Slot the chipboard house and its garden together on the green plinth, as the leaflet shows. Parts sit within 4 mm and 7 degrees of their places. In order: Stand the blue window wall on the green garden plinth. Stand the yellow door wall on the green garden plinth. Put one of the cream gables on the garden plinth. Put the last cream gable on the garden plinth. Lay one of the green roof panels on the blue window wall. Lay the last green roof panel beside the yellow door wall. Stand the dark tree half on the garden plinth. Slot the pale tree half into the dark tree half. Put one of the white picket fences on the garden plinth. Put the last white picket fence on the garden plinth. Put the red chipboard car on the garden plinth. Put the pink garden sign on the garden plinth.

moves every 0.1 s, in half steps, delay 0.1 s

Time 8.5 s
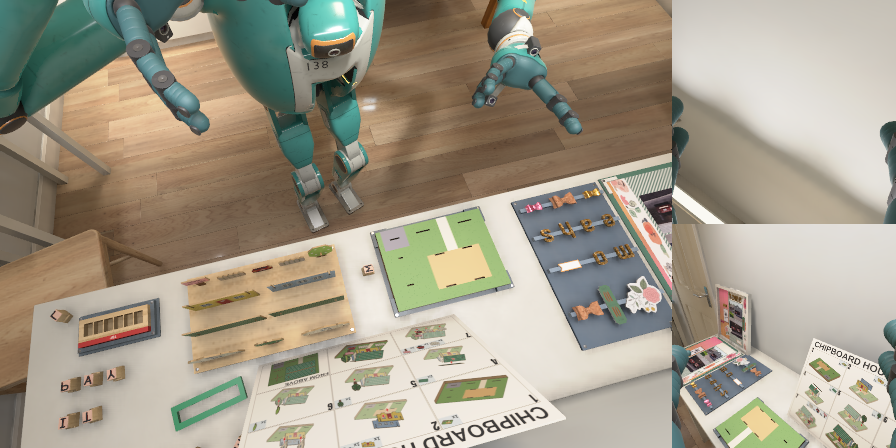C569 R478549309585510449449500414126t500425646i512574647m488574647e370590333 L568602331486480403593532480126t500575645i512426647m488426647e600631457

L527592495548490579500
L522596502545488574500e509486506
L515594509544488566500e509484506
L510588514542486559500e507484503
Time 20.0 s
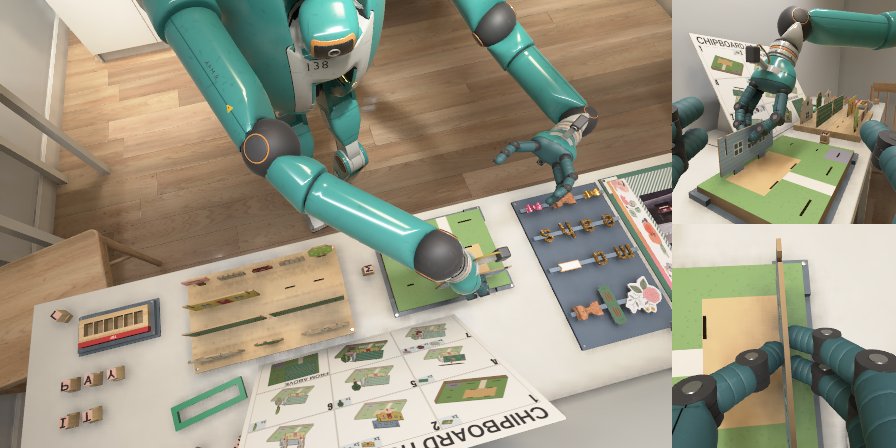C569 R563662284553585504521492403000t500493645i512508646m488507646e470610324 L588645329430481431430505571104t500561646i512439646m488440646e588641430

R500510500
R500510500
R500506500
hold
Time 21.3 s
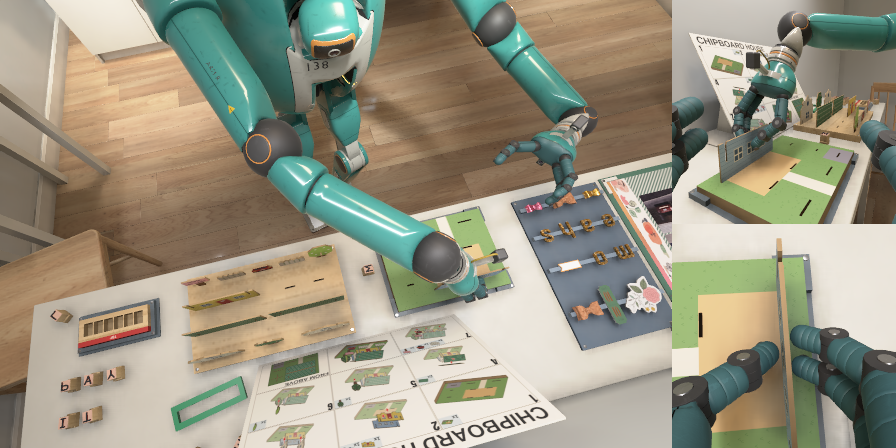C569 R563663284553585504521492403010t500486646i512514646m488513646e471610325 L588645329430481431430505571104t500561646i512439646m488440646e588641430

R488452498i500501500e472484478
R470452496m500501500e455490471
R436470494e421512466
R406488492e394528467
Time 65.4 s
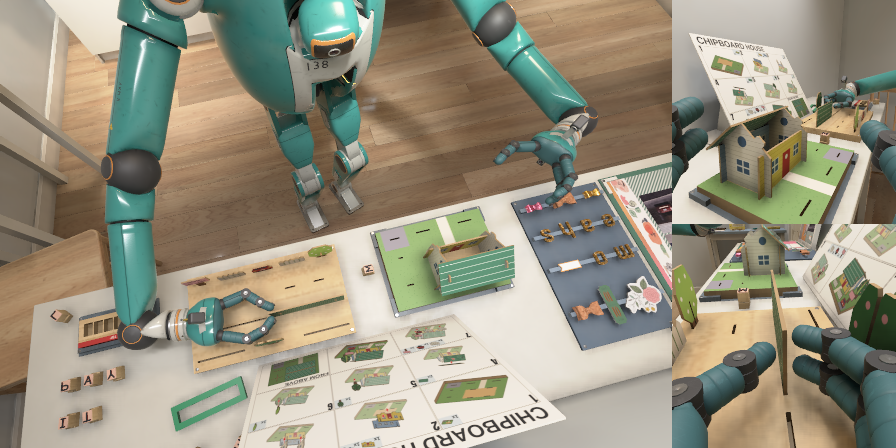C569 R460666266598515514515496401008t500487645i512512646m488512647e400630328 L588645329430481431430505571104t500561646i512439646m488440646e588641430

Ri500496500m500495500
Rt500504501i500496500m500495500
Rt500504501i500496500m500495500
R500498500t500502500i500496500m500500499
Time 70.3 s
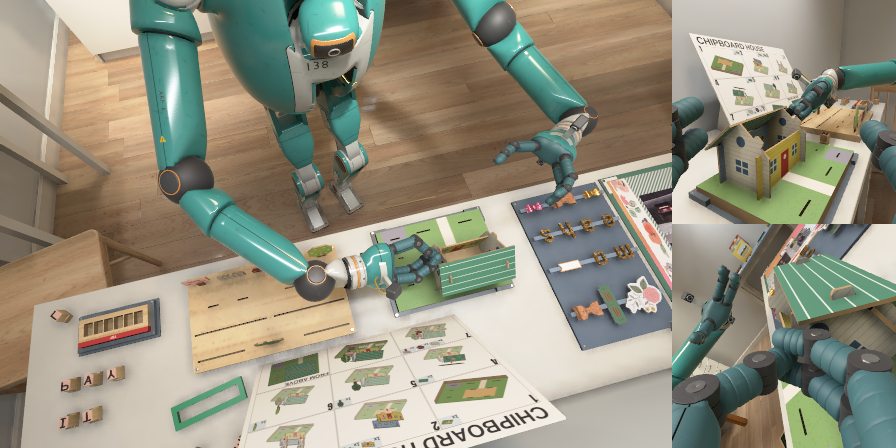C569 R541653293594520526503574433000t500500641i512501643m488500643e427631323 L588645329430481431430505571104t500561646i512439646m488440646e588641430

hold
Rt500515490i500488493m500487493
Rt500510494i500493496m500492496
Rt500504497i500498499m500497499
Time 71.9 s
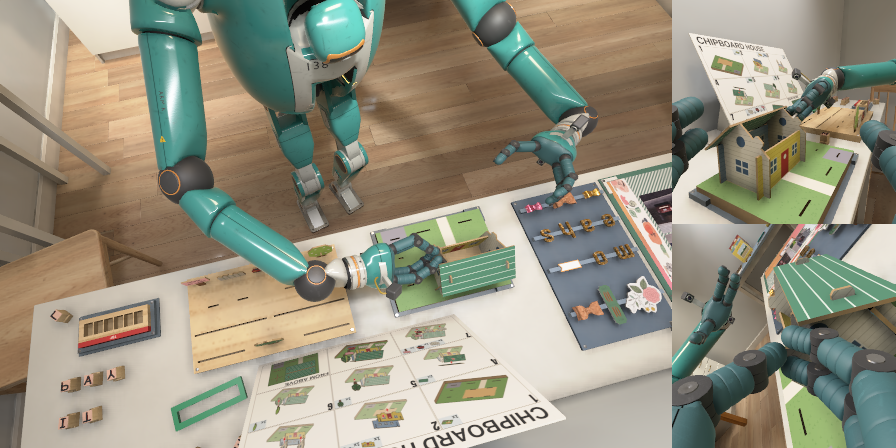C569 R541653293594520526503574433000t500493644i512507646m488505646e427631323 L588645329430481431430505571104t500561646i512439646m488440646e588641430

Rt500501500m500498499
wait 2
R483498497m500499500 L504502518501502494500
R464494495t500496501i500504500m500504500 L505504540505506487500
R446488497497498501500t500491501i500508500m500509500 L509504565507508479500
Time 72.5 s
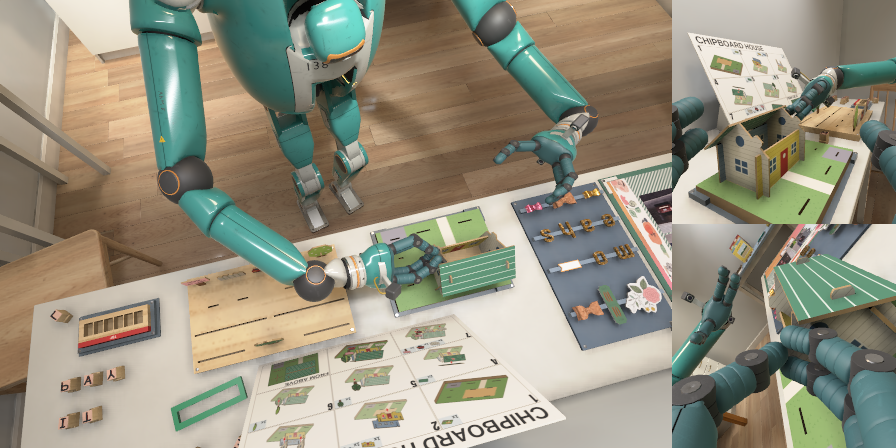C569 R539653292594520526502574433000t500494644i512506646m488505646e423631323 L589645331428484432431506572104t500561646i512439646m488440646e590641434

R435480505494496503500t500489501i500510500m500511500 L513506583509510473500
R423470518488494509500 L515506591511512469500
R413462529481490512500m500505501 L513508595512514467500
R410460534480488512500t500499500 L513508595512514467500
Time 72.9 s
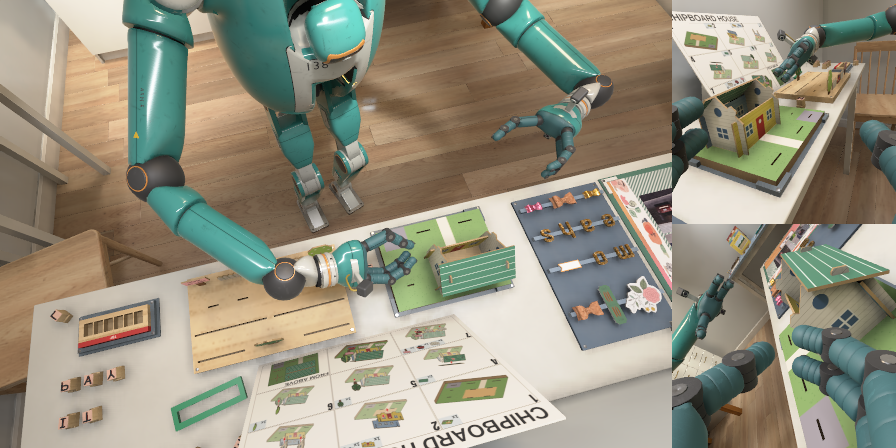C569 R524648295593527527501569427015t500483645i512515646m488515646e405624322 L592647350422505437438515577104t500561646i512439646m488440646e596636450

R410460534480488512500e409438506 L513510590512514467500e526456572
R410462534479488513500 L514514581509514468500e522456563
R407468535478488515500 L515522575509514468500
R405476534478486515500 L515530566511514469500
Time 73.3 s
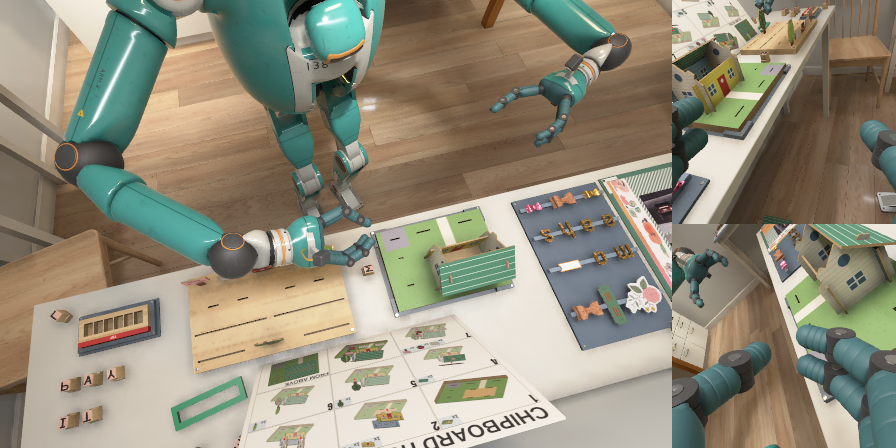C569 R503640302587540529501556417016t500483645i512516646m488516647e385610325 L595650369421529446451522584104t500561646i512439646m488440646e601627465

R403482533476486514500 L516536557512512467500
R402492532475486516500 L516546548512512467500
R402500532474486517500 L519552540512514467500
R403506530474484517500 L518556533512514467500
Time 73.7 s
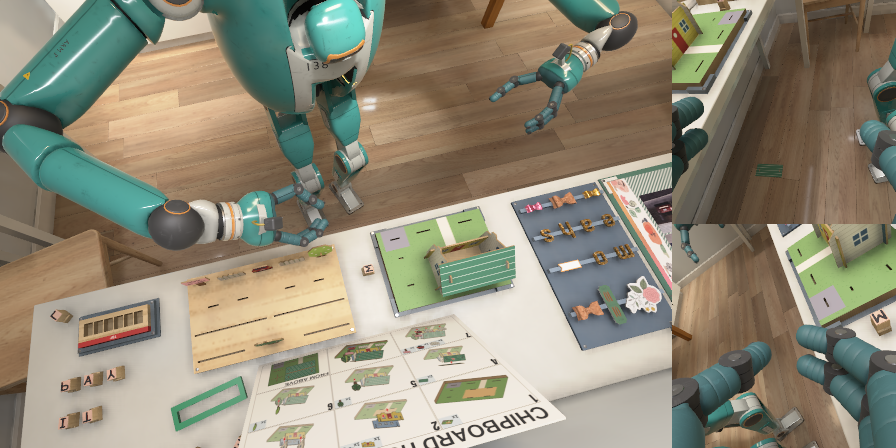C569 R481637309578556527504539408016t500483645i512516646m488516647e370594334 L598660382426552457465525590104t500561646i512439646m488440646e602622470

R403510530474484517500 L519560527510512466500
R405510529475486516500e469382551 L518562521509512468500
R410510529475488516500e493354549 L516562521510512471500
R414512527475486516500e523340541 L518560517510510471500
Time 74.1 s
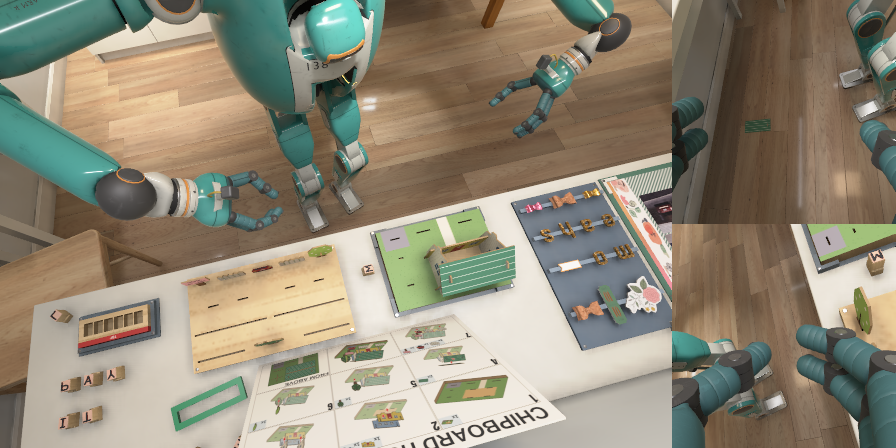C569 R462639315569568523509523403016t500483645i512516646m488516647e363577342 L602672387436570467479525594104t500561646i512439646m488440646e603620471

R418516527478486515500e543356534 L515562518511510472500
R416508523475488516500e538386542 L516556516510510471500
R406508527474486517500e520418555 L517562519509512468500
R403514530474486517500e503446559 L517568523512512467500
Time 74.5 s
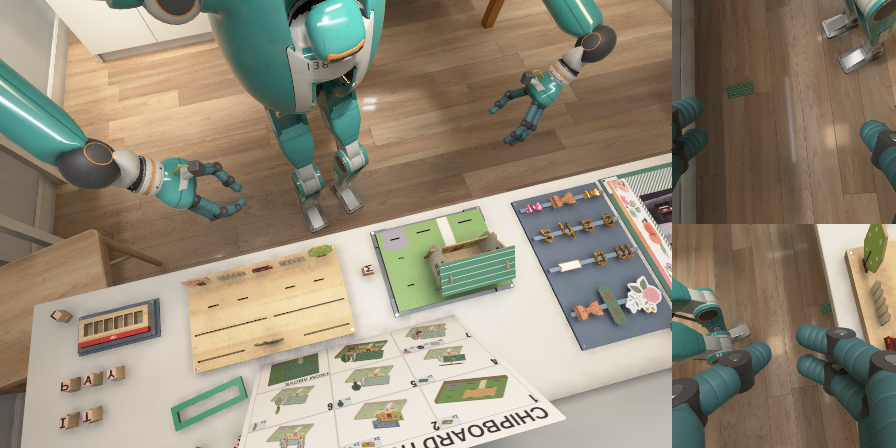C569 R440642321557581514518504402016t500483645i512516646m488516647e370542355 L607688392453586479493520598104t500561646i512439646m488440646e603621471

R405520529472486516500e495464557 L516568521512512467500
R412530526471484518500e498474545 L517568519510512466500
R420546519473484519500 L518570521510512466500
R432560514473486519500 L517572523512512467500
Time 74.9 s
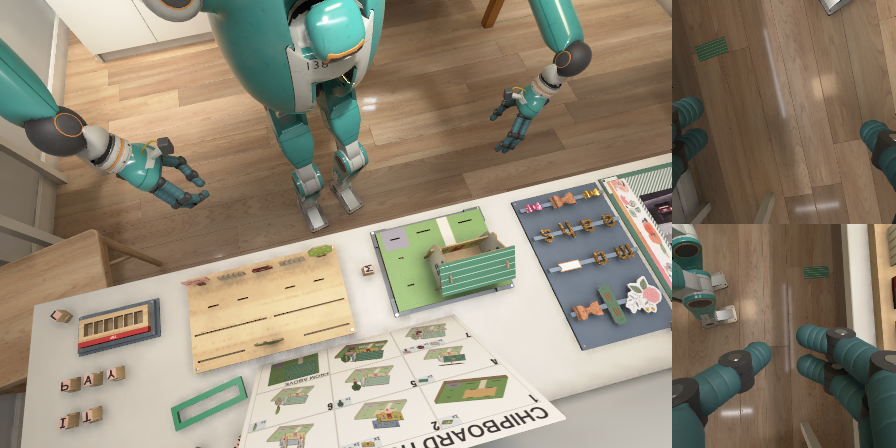C569 R422647326547588502527488405016t500483645i512516646m488516647e369537364 L610701396472595489506513599104t500561646i512439646m488440646e602622470

R443572507473486519500 L516566521510512466500
R453578501476486518500 L513556517509510473500
R468570496480490514500 L507538511505506482500
R480562495482492511500 L506522506504504489500
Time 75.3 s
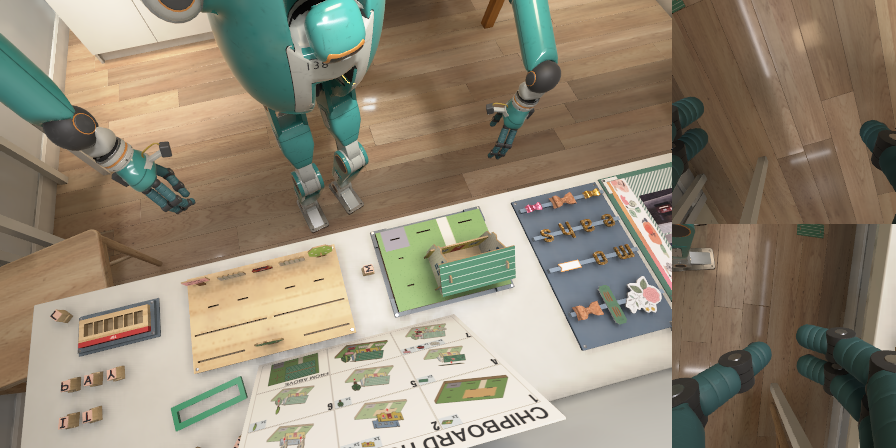C569 R408664327534593487541473413016t500483645i512516646m488516647e368543356 L614717402495600499517502599104t500561646i512439646m488440646e600627469

R482560495482492511500e510540446 L504516505502504492500
R480566495481492512500e495556456
R477572496481492512500e472572477 L499502502
R474572497481492512500
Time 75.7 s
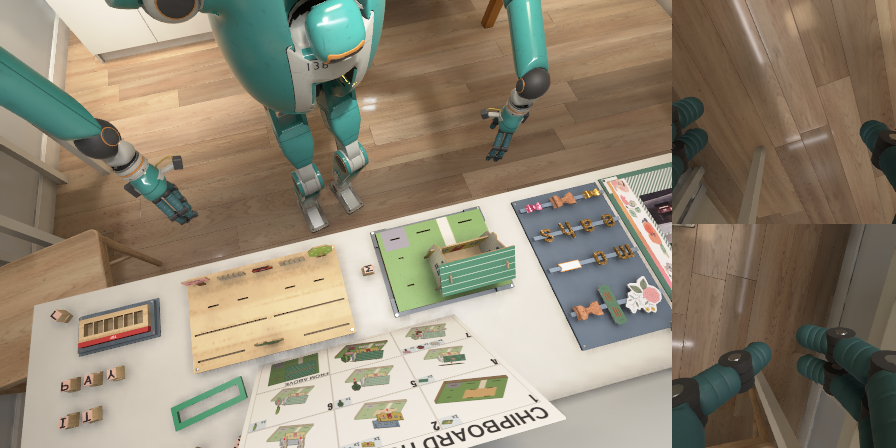C569 R405677326529593478548466419016t500483645i512516646m488516647e369551348 L615720402500600500519500598104t500561646i512439646m488440646e599628468

R476566498483492513500
R479560497484492512500
R485550498488492509500e471562511
R489540499492494507500e486546504
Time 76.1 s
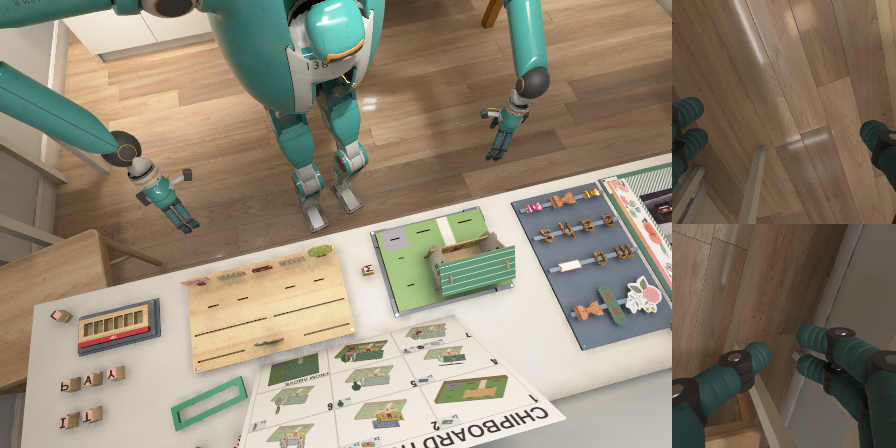C569 R399693324522591466556460428016t500483645i512516646m488516647e358572351 L615719402500600500519500598104t500561646i512439646m488440646e599628468

R496522495494496503500
hold
R500500500499500502500
hold
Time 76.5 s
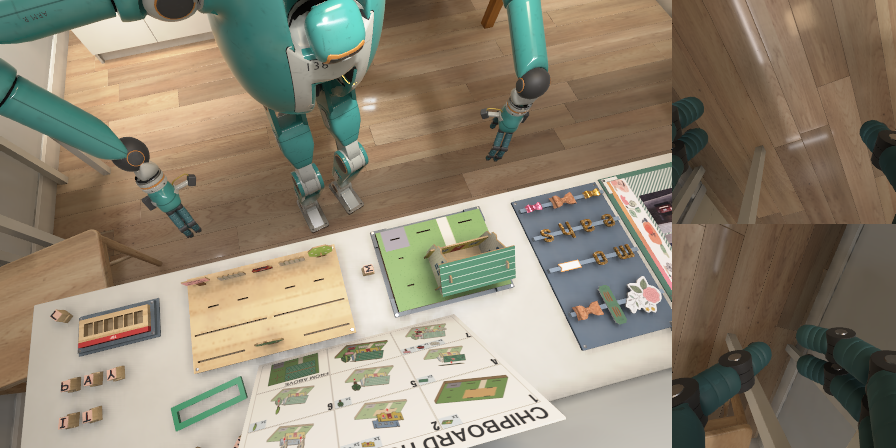C569 R399697324521591463559458431016t500483645i512516646m488516647e357575351 L615719402500600500519500598104t500561646i512439646m488440646e599628468

hold
hold
R499502502 L499504502
R498508503e505504491 L498510503502500501500
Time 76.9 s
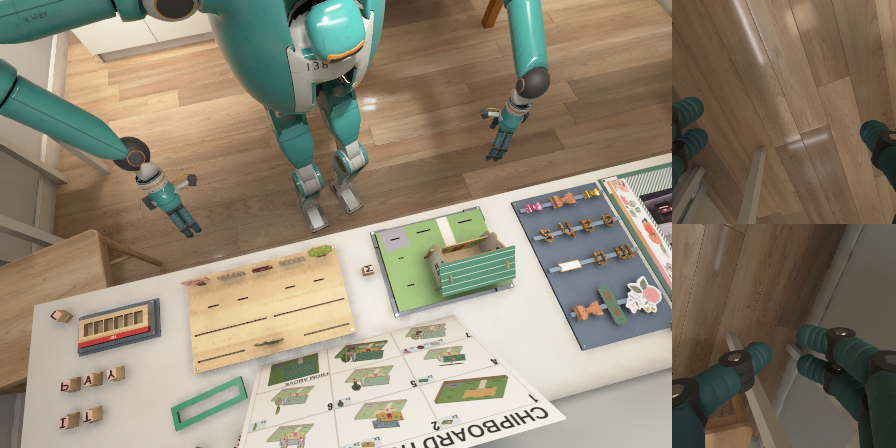C569 R399697324521591463559459431016t500483645i512516646m488516647e357575351 L615719402500600500519500598104t500561646i512439646m488440646e599628468

R498516503502500501500e510508483 L497518505e506510497
R499522502e516514477 L498526503502500501500e508516498
R499526502e517518473 L499528502e510520499
R499532502500500500500e520524468 L499534502e512528500
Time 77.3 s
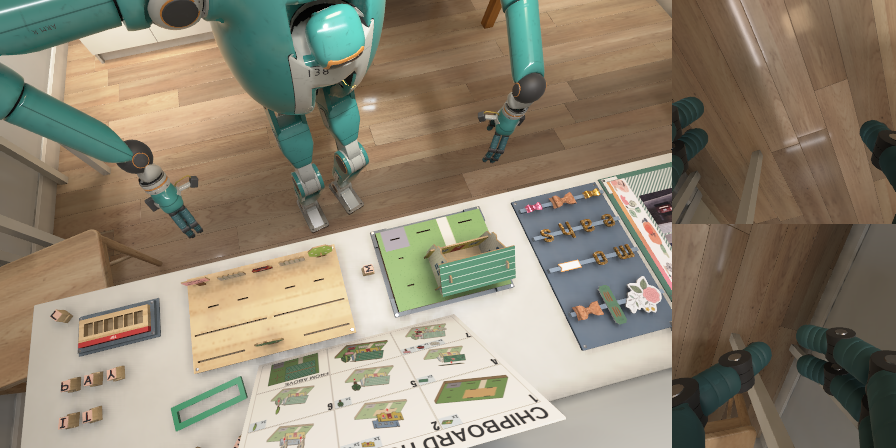C569 R398701325520591464559460430016t500483645i512516646m488516647e359578348 L614725404499600501519499598104t500561646i512439646m488440646e600630468

R500538500e523530467 L502536501500500500500e514532499
R503544499e521538466 L501542498e513538498
R502546497500500500500e518544471 L501546498e511540497
R501548498e514546476 L501548498e509542496
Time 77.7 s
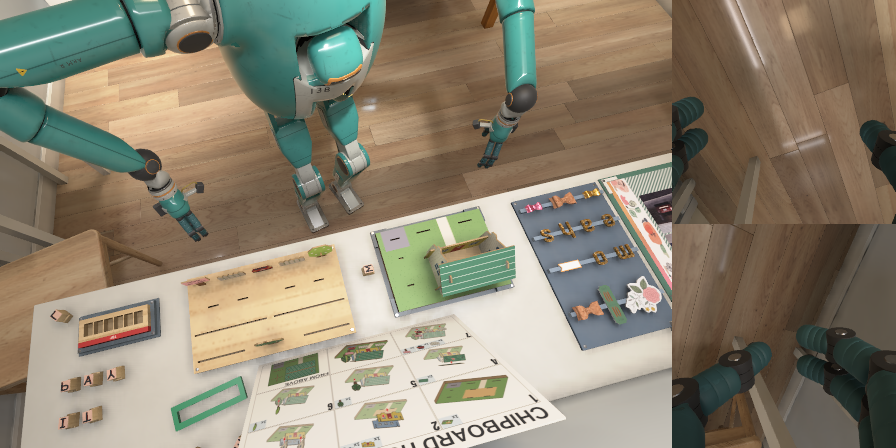C569 R398712325520592465559461430016t500483645i512516646m488516647e364587340 L614736404499600502519498598104t500561646i512439646m488440646e603640468

R498546499e516544477 L499544497e508540498
R502538497498500499500e516538477 L502536497e510536499
R501538498e515540478 L501538498e508536498
R500538500e514538480 L500538500e507536499
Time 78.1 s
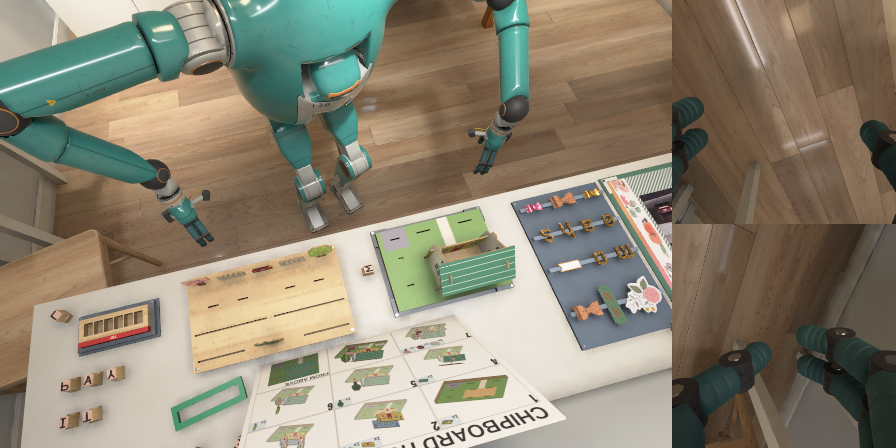C569 R398721325520591465559460430016t500483645i512516646m488516647e367594336 L614744404499600502519499598104t500561646i512439646m488440646e604647467

R501538498e513538482 L501536498e507536499
R500538500e512540484 L501538498e505536498
R503536499e510538487 L501538498e504536500
R503538499498500499500e506540490 L501538498e503536499
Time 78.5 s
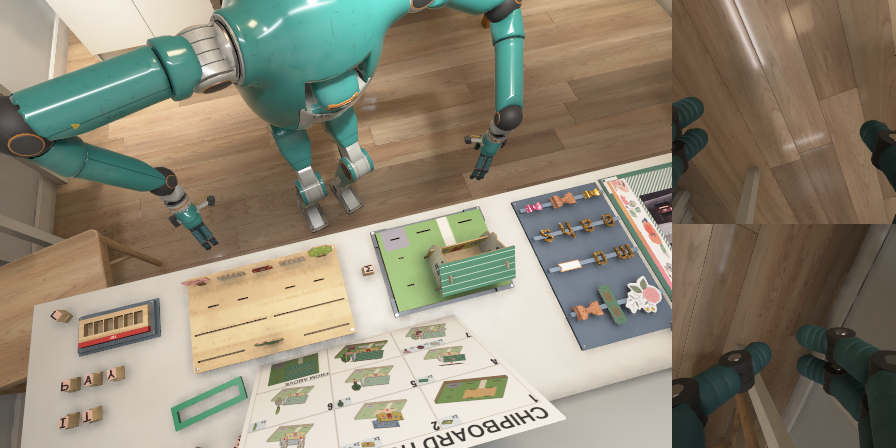C569 R398729325520591465559460430016t500483645i512516646m488516647e369603332 L614752404499600501519499598104t500561646i512439646m488440646e606655467

R500540500e506542490 L501538498e503536499
R502538497e506540490 L501536498e504534500
R498540499e505540491 L501540498498500499500e503536499
R498540499e504540493 L501540498e503536499
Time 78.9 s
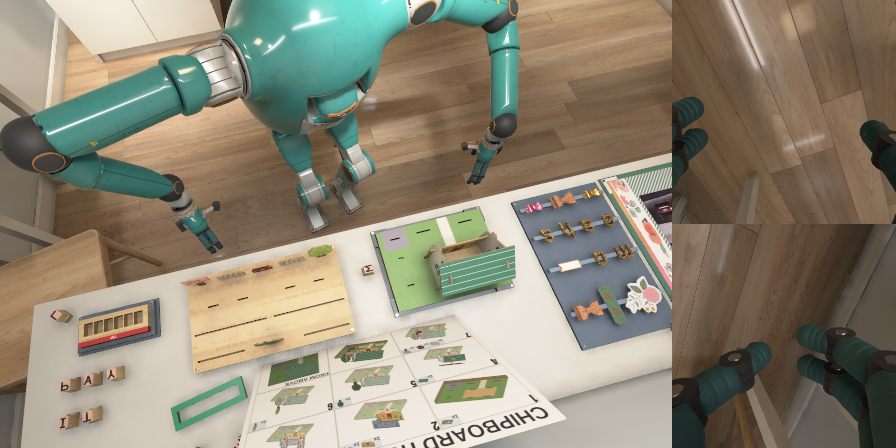C569 R398739325520591464559460430016t500483645i512516646m488516647e371614329 L615762403499600501519499598104t500561646i512439646m488440646e607665467

R501538498e505540491 L500538500e503536499
R500538500e505540491 L500536500e504534498
R503538499e504540493 L500538500e504536498
R500538500e505540491 L501538498e504536498
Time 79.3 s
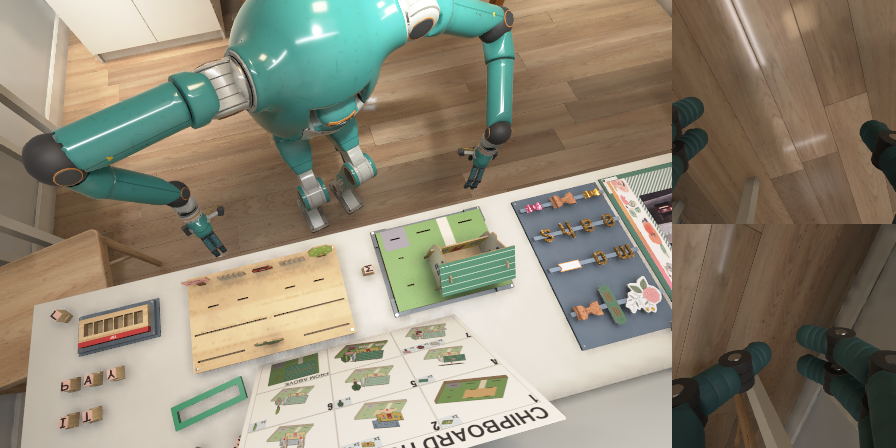C569 R398747324520591464559459430016t500483645i512516646m488516647e372621328 L615769403499600501519499598104t500561646i512439646m488440646e607671466

R499542502e504544493 L500542500e502540497
R501542498e504544493 L500542500e502538497
R500540500e505542491 L498540499e504536498
R501542498e505544491 L501542498e504538498
